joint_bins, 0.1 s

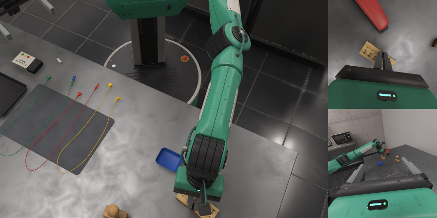R joints 79 101 -45 135 -67 31 4, 449 -316 307, 78 61 -14, 62 -79 0, 110. L joints 90 -5 -60 22 -120 83 5, 868 33 32, 29 -10 -95, -34 -94 -1, 5. Torso joints 454. Camera 1028 -69 839, -49 7 -87, 13 99 1

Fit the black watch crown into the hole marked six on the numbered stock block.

128 128 128 128 128 128 128 255 127 129 128 131 128 129 130 15 128
